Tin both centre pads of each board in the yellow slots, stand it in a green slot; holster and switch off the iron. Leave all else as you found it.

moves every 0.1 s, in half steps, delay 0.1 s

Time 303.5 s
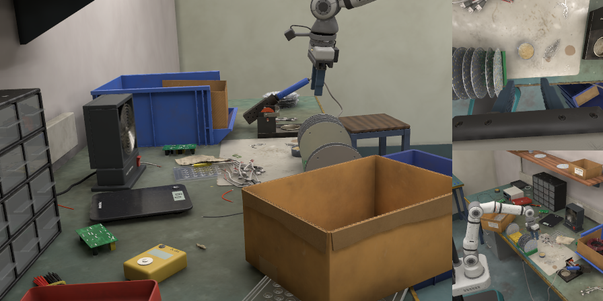C515 R559561622489598518498481598042e645485570

R503500609515492506500
R505498608515492506500
R505498608513492507500
R503496609513492507500
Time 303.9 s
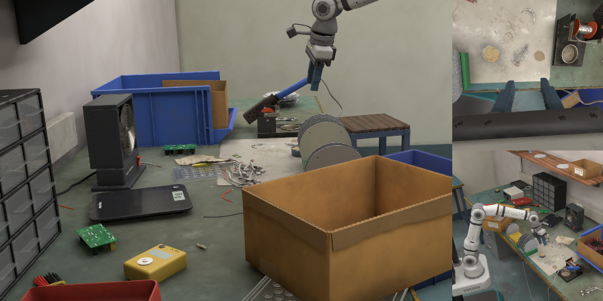C515 R560561646483595527493472596042e642487577

R505498608512492506500
R505498608512492506500
R505498608513492507500
R504498606513492507500
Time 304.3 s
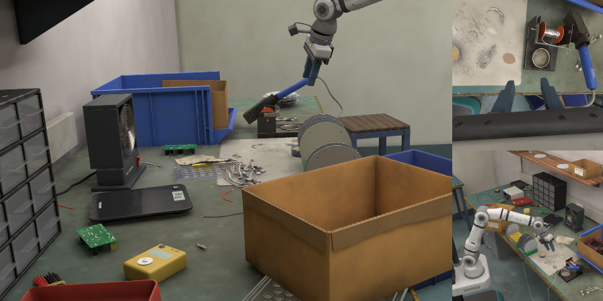C515 R561560666478592532489465593042e640489584

R504496606513492507500
R504498606515492506500
R505498595512492506500
R504498580509492505500
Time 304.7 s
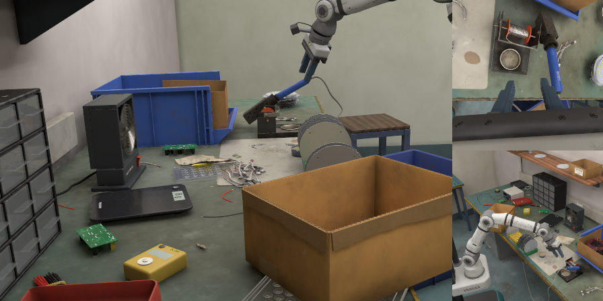C515 R562560689471587539485455588042e637494595

R502496559509496505500
R502498539507498502500
R501498517
hold
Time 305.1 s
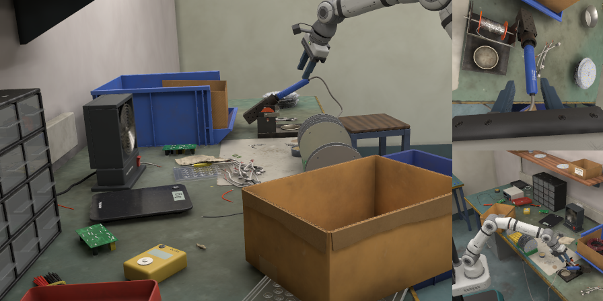C515 R562559703467584543483450585042e635499603

hold
hold
hold
hold
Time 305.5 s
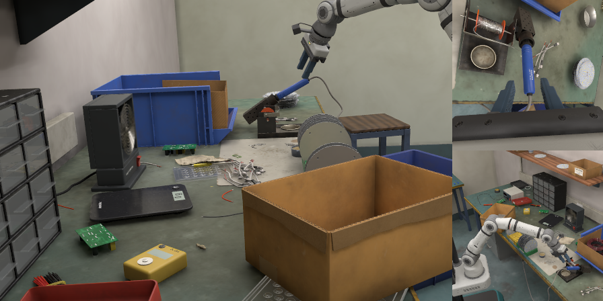C515 R562559703467584543483449585042e635499603

hold
hold
hold
hold
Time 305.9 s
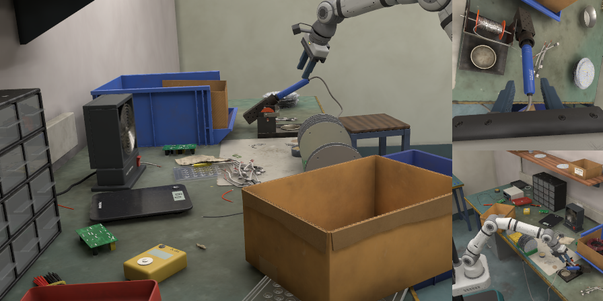C515 R562559703467584543483449585042e635499603

hold
hold
hold
hold
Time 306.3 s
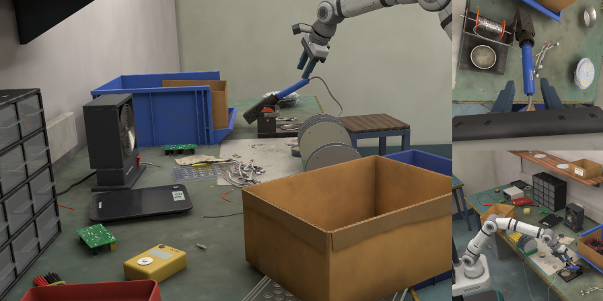C515 R562559703467584543483449585042e635499603

hold
hold
hold
hold
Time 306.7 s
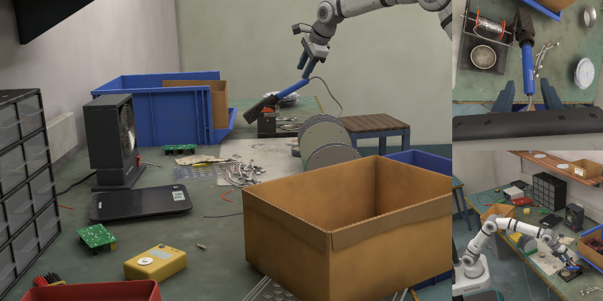C515 R562559703467584543483449585042e635499603

R495508506
R490520513
R485534519
R482540522501500502500
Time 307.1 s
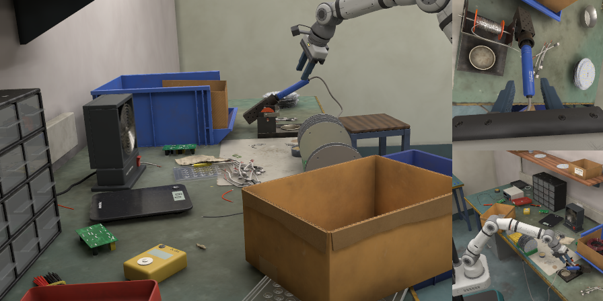C515 R561562705467584543483450585042e634500604

R482546522
R482544522
R486534518
R488526514
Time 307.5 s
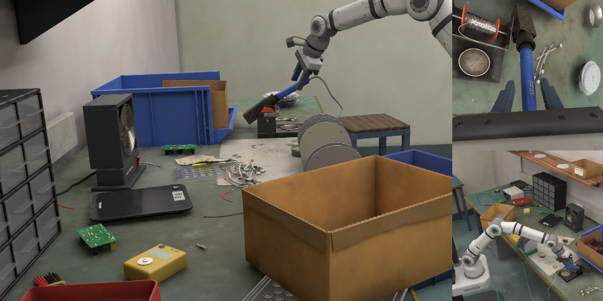C515 R557571709467584544483449584042e630505610

R491518512
R495516509
R498508504
R500502500
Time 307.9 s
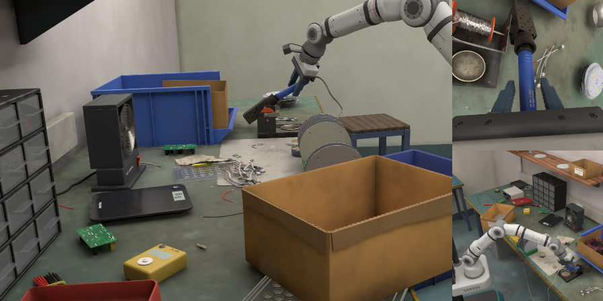C515 R555576712467583544483449584042e628509613

R500500500500500500460
R500500500500500500460
R500500500500500500460
hold
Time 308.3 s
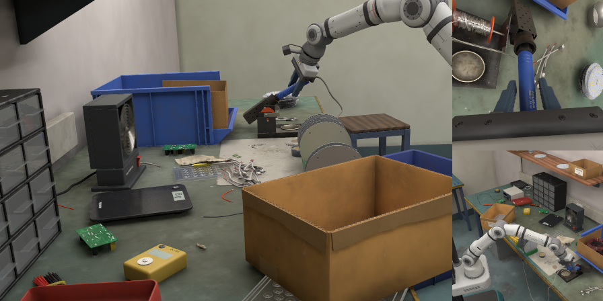C515 R555576712467583544483449584032e628509613

hold
hold
hold
hold
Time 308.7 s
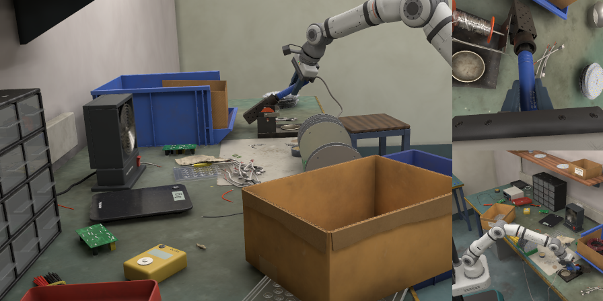C515 R555576712467583544483449584022e628509613

hold
hold
hold
R512494499
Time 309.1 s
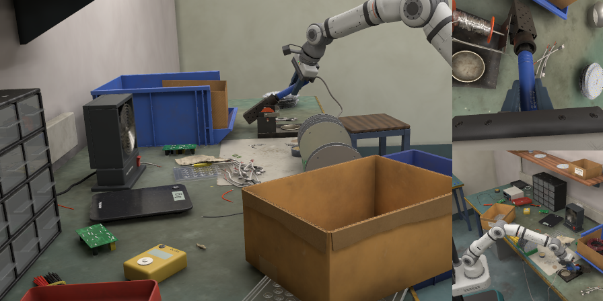C515 R555576712467583544483449584022e628509613

R525486496
R539478495
R548472493
R562466492
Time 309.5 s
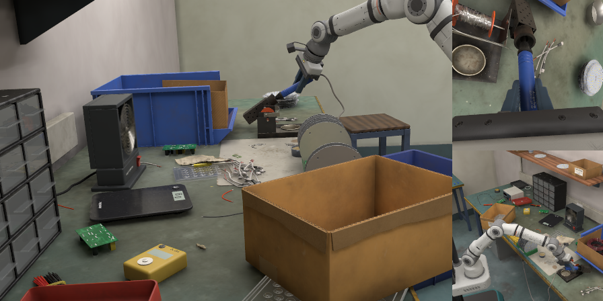C515 R560574712466583544483449584022e631506611

R574458491
R575456490
R569462492
R554472494
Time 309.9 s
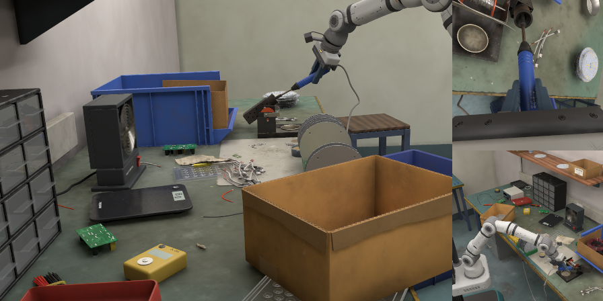C515 R574566710466583544483449584022e640498605

R536480495
R519488498
hold
R500500500
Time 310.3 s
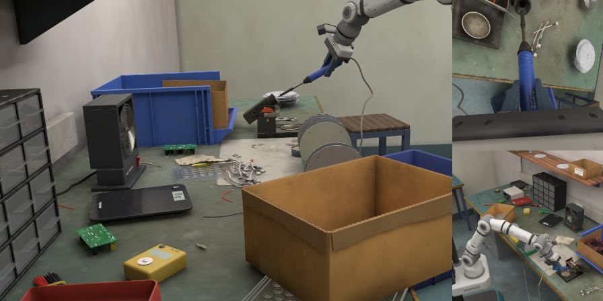C515 R583561709466583544483449584022e645495602

hold
hold
hold
hold
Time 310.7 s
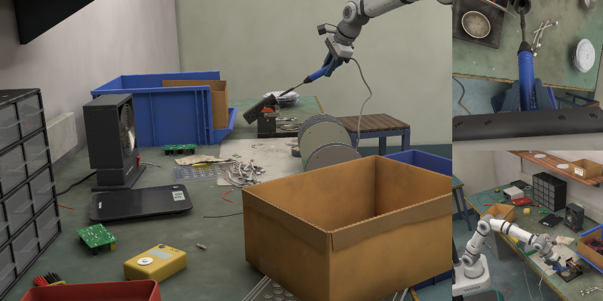C515 R583561709466583544483449584022e645495602

hold
hold
hold
hold
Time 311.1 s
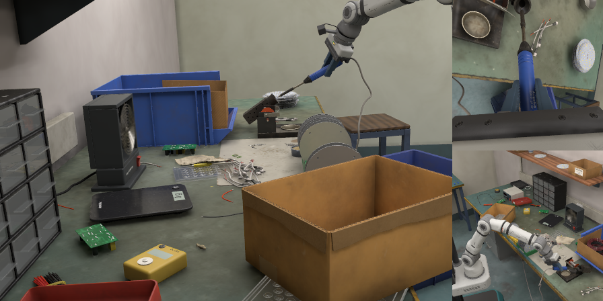C515 R583561709466583544483449584022e645495602

hold
R498502484
R496504465
R496504442
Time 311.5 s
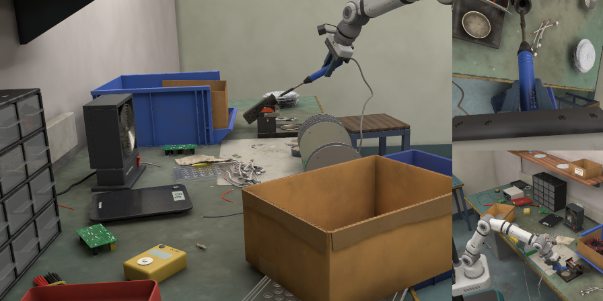C515 R583562708466583544483449584022e645495601

R495508428
R492510431
R490512442
R489516463
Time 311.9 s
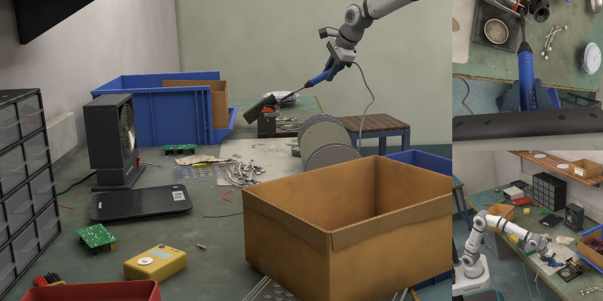C515 R581564693467583544483449584022e648489590

R488518481
R494518495
R500514497
R505506496
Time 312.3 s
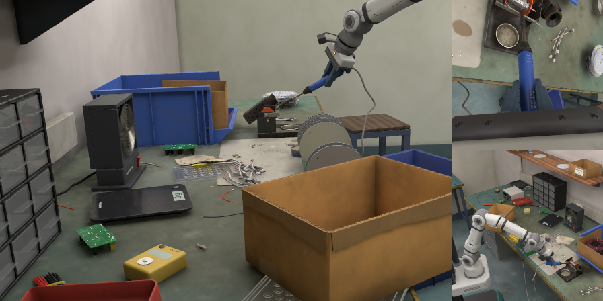C515 R579567689467583544483449584022e647489590

R502502496
R501500494
hold
R501498494499500498500
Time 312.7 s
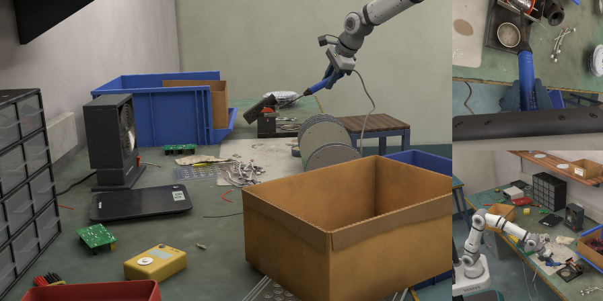C515 R580568688466583544484449584022e647489589

R499500496
R499500496
R501500494
R501500494
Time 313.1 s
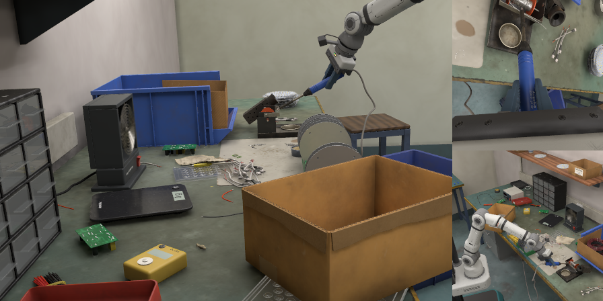C515 R579568687466583544484449585022e648488588

R501500494
R499500496
R499498496
R499498496
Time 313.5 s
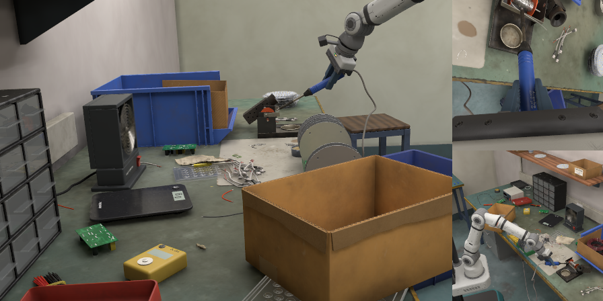C515 R579568686466583544484449585022e648488588

R501500494
R501500494
R501500494
R499498496
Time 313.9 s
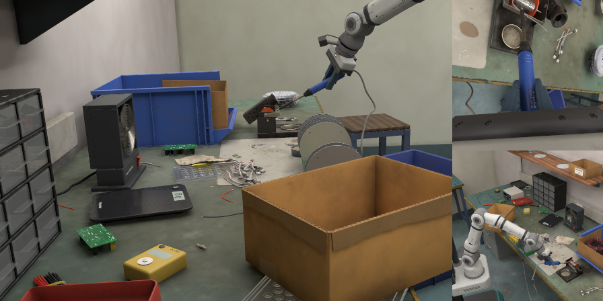C515 R579568685466583544484449584022e648488587

R501500494
R499500496
hold
hold
